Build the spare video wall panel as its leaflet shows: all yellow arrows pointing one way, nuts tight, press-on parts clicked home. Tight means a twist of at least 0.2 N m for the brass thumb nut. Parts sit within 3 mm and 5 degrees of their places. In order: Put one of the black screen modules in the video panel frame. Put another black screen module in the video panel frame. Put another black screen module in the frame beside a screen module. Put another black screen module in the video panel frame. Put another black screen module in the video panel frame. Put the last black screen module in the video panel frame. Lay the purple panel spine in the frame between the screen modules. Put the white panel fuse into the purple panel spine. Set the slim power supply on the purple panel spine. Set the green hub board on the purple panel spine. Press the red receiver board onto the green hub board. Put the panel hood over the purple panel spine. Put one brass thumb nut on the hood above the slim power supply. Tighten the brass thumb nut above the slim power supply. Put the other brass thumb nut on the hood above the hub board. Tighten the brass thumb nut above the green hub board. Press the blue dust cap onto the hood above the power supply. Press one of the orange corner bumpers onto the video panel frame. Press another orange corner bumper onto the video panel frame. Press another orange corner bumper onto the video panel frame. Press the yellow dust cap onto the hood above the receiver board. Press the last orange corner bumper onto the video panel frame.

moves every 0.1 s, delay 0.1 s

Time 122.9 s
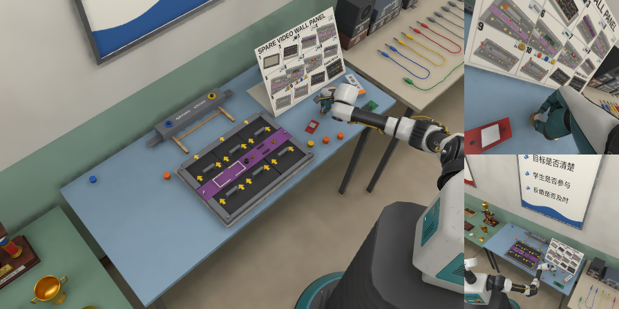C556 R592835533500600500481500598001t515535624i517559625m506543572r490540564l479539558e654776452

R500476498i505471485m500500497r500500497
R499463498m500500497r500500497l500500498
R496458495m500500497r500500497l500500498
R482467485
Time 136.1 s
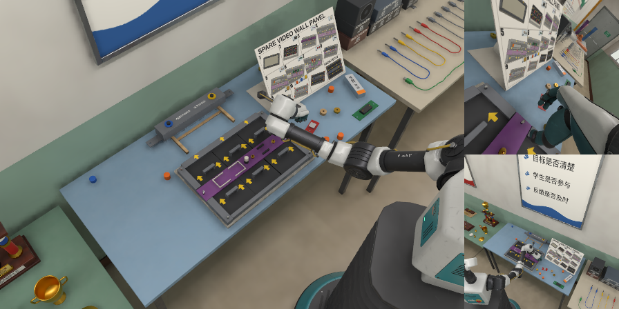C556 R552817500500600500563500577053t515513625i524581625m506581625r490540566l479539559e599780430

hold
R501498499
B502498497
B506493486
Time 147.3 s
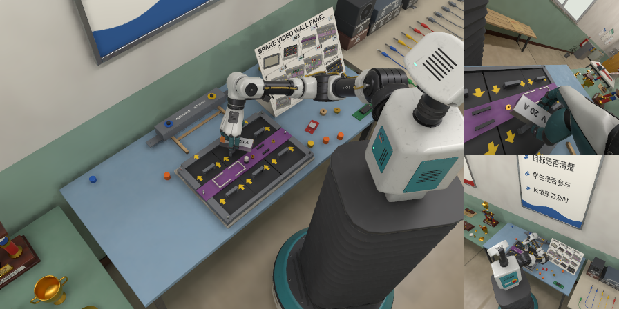C556 R496816472500600500482500402032t515522624i523570625m506570625r490543556l478542551e575779506

Rt501526492m499488496 B505496559
B505497555
B504497549
B503497542
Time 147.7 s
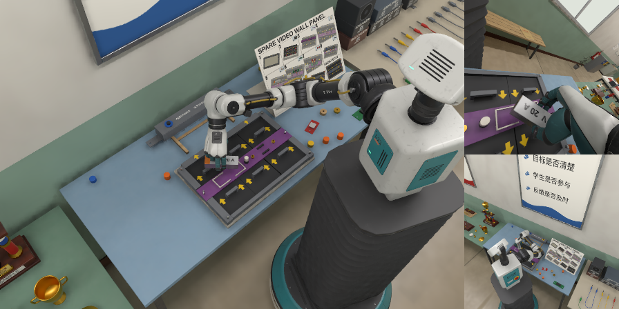C556 R485816452500600500498500400032t514523624i523570625m506570625r490543556l478542551e557779500

B503498535
B503499527
B502499519
B501499512
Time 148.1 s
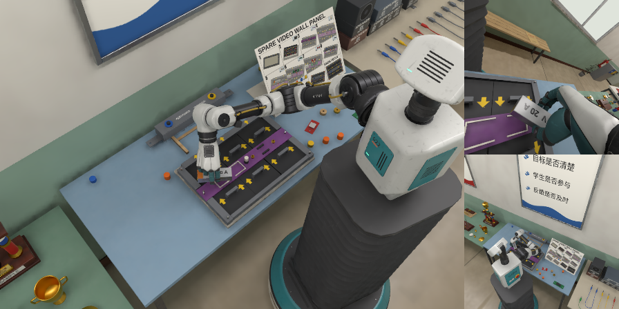C556 R480816441500600500507500400032t514523624i523570625m506570625r490543556l478542551e548779495

hold
hold
hold
hold
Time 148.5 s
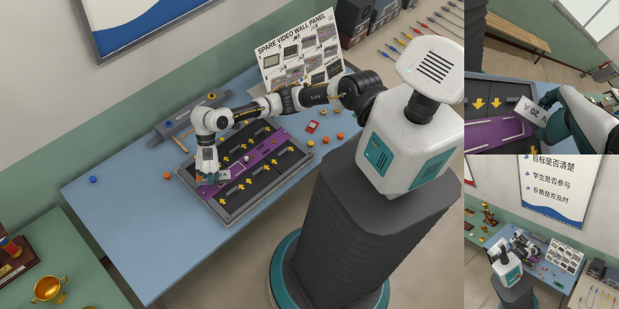C556 R480816440500600500508500400032t514523624i523570625m506570625r490543556l478542551e548779494

hold
R505498503500495500500
R509498507500489500500
R514498512500483500500
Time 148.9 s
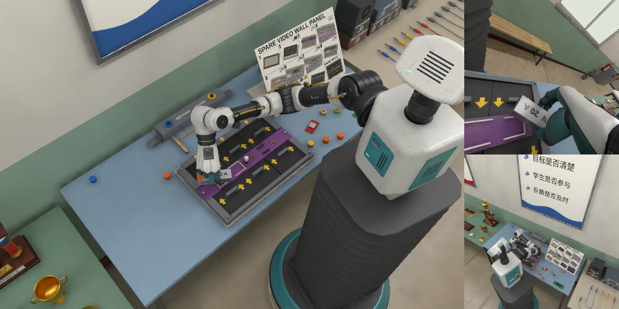C556 R482816442500600500515500401032t514523624i523570625m506570625r490543556l478542551e548777496

R518498514500478500500t503526492
R520498516500474500500
R520498517500473500500
R520502517500475500500
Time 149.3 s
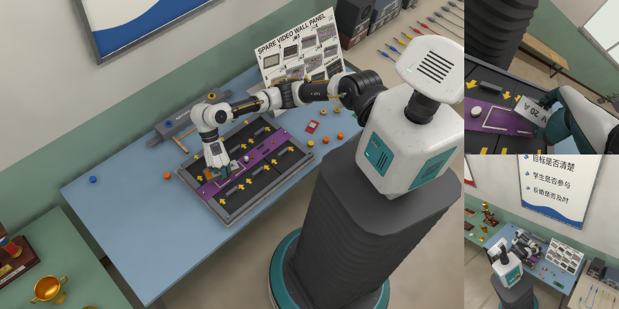C556 R490816449499600500549500413032t514523624i523570625m506570625r490543556l478542551e547775499

R518508514500478500500
R511514508501486500500
R504516502
R501510499
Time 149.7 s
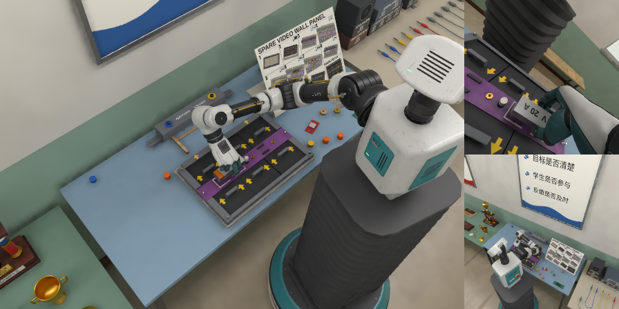C556 R494822453499600500566500425032t514523624i523570625m506570625r490543556l478542551e549777497

hold
hold
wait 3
R500498499
hold
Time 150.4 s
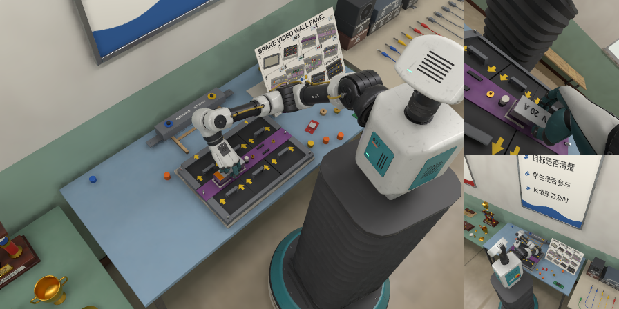C556 R494823453500600500566500425032t514523624i523570625m506570625r490543556l478542551e549778496

hold
hold
R500499499497500498500
R499501499493500497500
R499501499492501497500
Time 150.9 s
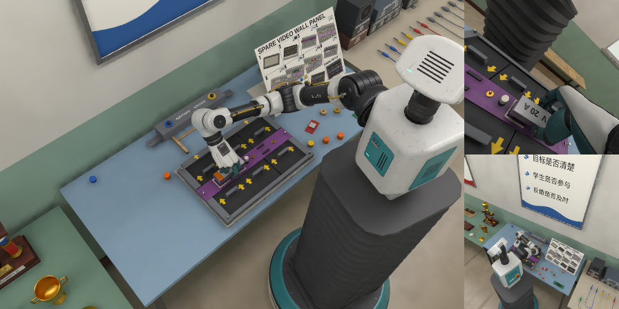C556 R494824452501600497566497425032t514523624i523570625m506570625r490543556l478542551e548778496

R499501499493501498500
R500502499
R501503499
R501502499
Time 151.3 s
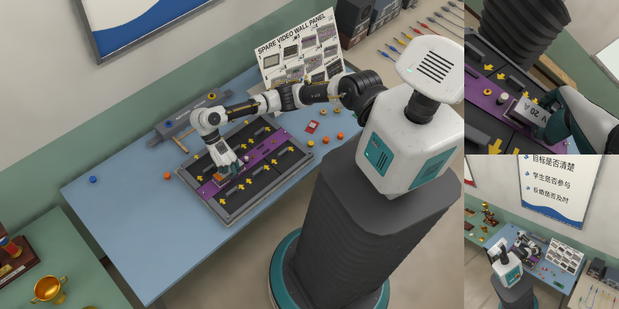C556 R493825452504599489565489425032t514523624i523570625m506570625r490543556l478542551e548777496

R501501500
R501500502500500500500
R501499503
R501498504
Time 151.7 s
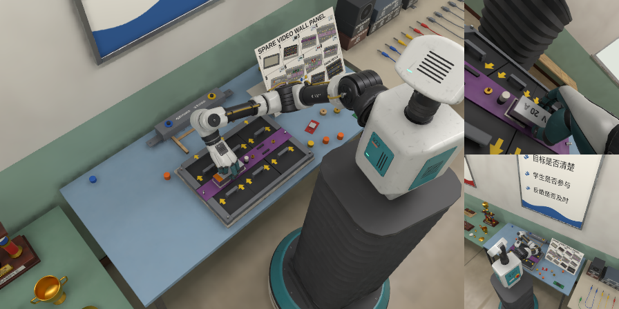C556 R494827453504599489565489425032t514523624i523570625m506570625r490543556l478542551e548777497

R501498504501500500500
R502500501503500501500
R502501499506500502500
R502502497507500502500
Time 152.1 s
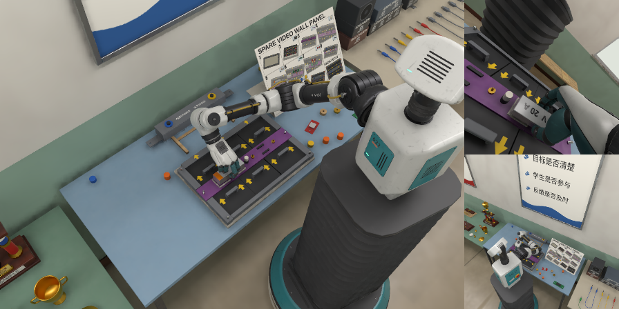C556 R494827454503600492565492424032t514523624i523570625m506570625r490543556l478542551e549778496

R502502496507500502500
R501501496505500502500
R501499497
R501498498
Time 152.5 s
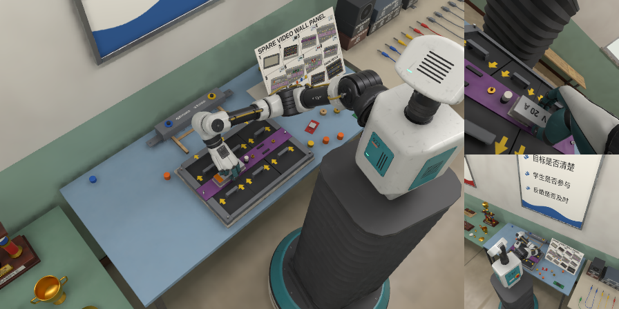C556 R494828453500600500565500424032t514523624i523570625m506570625r490543556l478542551e550780494

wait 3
Rt502514497i500493498m500494498
Rt499500500i500499500m500499500
Rt500498500i500502500m500502500
Rt500497500i499504500m500504500
Rt500491500i500511500m500511500r500499502l500499501
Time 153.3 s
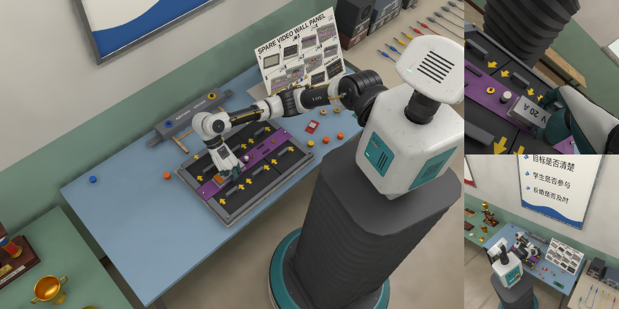C556 R494828453500600500565500424038t515519624i523572625m506572625r490543556l478542551e550780493

Rt500490500r501497503l500500503
Rt500494500r500499505l500499504
Rt500499500r500499503
Rr500500502l501498505
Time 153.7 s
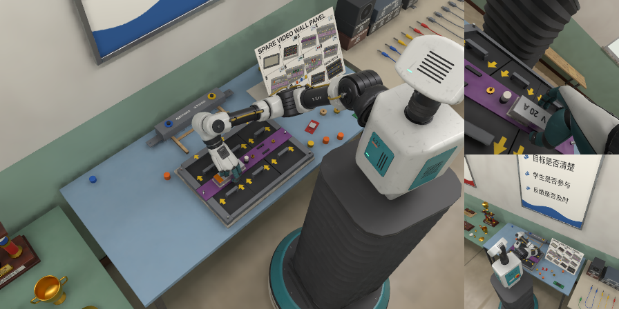C556 R494828453500600500565500424055t514511625i524581626m506582625r490541561l478541555e550780493

Rr500500502l501498503
R501493499r500500502l501499503
R501484499r500500502
R501477500r500500502
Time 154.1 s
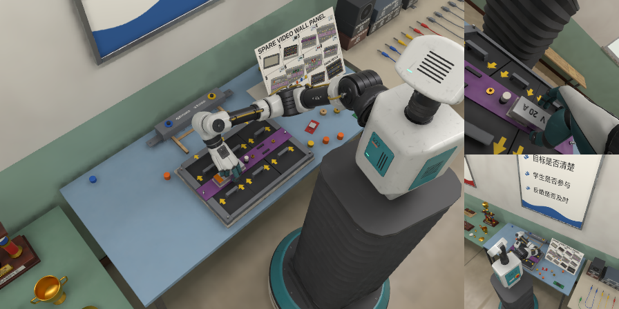C556 R494826453500600500565500424055t514512625i524581626m506582625r490541563l479539559e549779495

R501475500t501501500r500500502l500500501
R501480499r500500502
hold
hold
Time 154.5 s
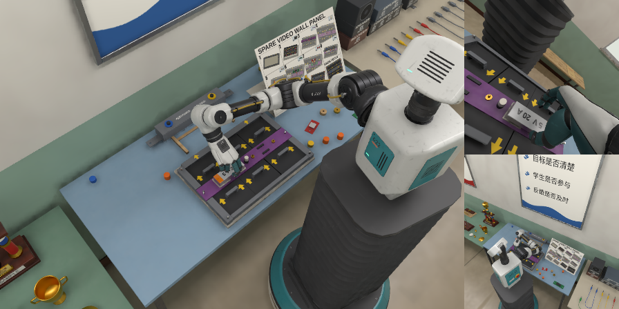C556 R494818453500600500565500424054t515512625i524581626m506582625r490541565l478539560e548775499

hold
hold
hold
B499502496
B499506487
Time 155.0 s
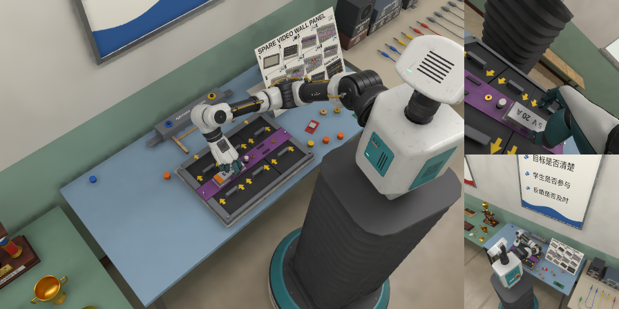C556 R494819453500600500565500424054t515512625i524581626m506582625r490541565l478539560e548775498

B498511477
R502497498 B496516469
B495521460
B495524452
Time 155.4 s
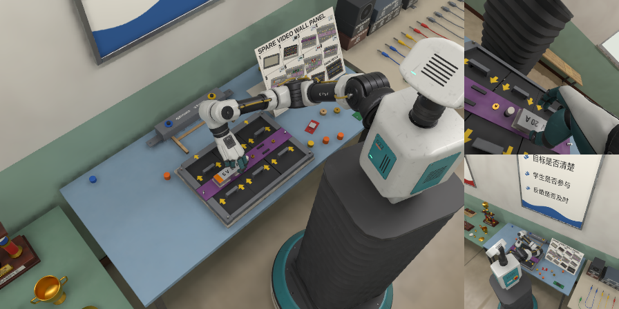C556 R503818458500600500557500418054t515512625i524581626m506582625r490541565l478539560e561775498

B495527445
B495531439
B494534433
B493536428
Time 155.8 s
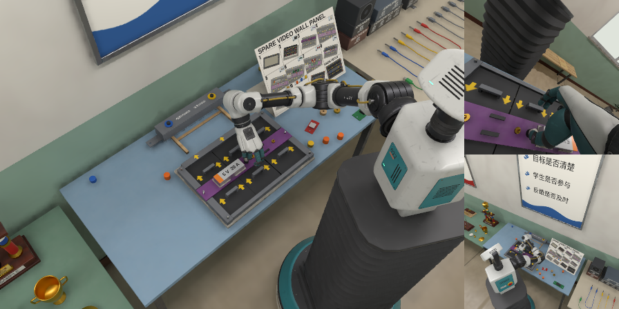C556 R521818466500600500541500409054t515512625i524581626m506582625r490541565l478539560e585775495

B493538424
B494539421
B494540419
B493540419
